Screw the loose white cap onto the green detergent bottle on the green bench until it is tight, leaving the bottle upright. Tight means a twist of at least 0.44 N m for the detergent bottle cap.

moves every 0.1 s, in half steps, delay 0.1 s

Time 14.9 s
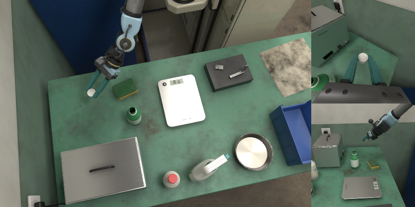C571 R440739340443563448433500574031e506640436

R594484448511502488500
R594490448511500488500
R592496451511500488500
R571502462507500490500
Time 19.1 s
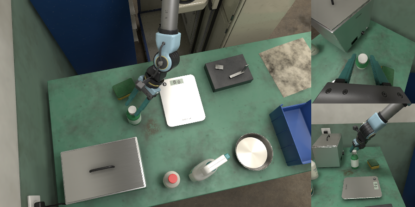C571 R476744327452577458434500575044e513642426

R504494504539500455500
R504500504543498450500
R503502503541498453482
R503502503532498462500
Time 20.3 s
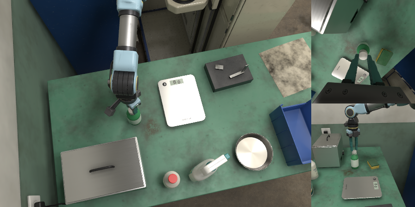C571 R477744328500600500434500575026e488661415

R500500503
R500504503
R501506501
R501506501
R501508501
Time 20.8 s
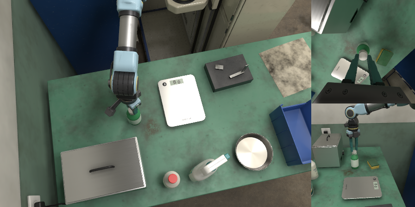C571 R477745328500600500434500575026e488661415

R499514501500504500500
R499524501500516500500
R499532501500536500500
R499534501501566499500
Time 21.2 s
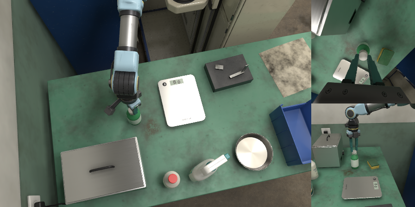C571 R477745328500600499440501580025e488660415

R500534503501592499500
R500534503501606499500
R500534503503610497500
R500534503503610497500
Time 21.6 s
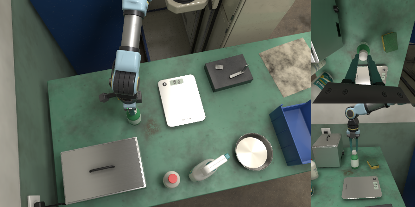C571 R477745328500600499504501600025e493658414

R500534503503608500500
R500534503503608500500
R500534503501608499500
R500534503501610499500
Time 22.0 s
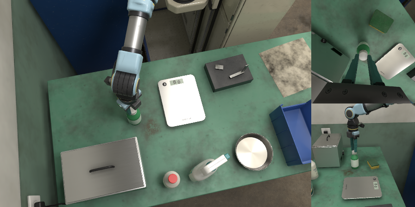C571 R477745328500600499580501559025e500657411

R500536503503610500500
R502536504504608498500
R502536504503608497500
R502536504501608499500
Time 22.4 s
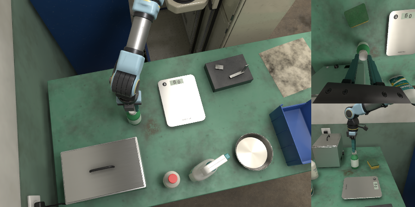C571 R477745328500600499600500493025e504657410

R502536504503610500500
R502536504504610498500
R502536504503608497500
R502536504503608497500
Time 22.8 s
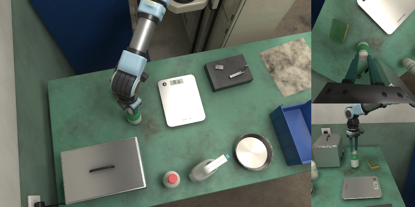C571 R477746328499600499556499417025e511657407

R503536503501608499500
R503536503503610500500
R503536503501602499500
R503536503501564499500
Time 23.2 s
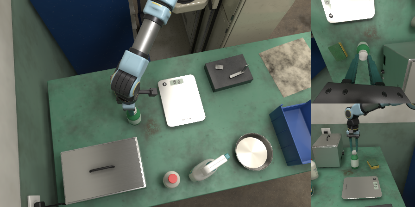C571 R477746328499600499490499400025e515657406

R503536503501524499500
hold
hold
R503544503
R503552503
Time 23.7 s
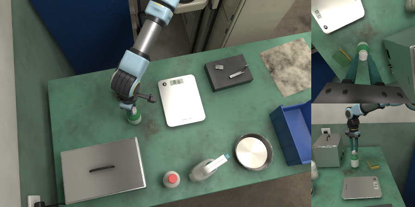C571 R477746328499600499472499404025e517657405

R503558503503504497500
R503562503504508498500
R503564503503516500500
R503564503503524500500
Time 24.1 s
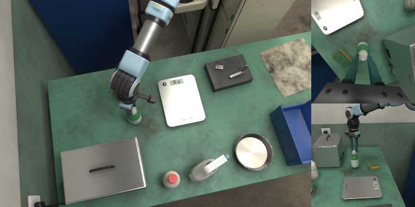C571 R477746328499600499468499405025e517658405

R503564503503530497500
R503564503503534497500
R501564501503536500500
R501564501503538500500
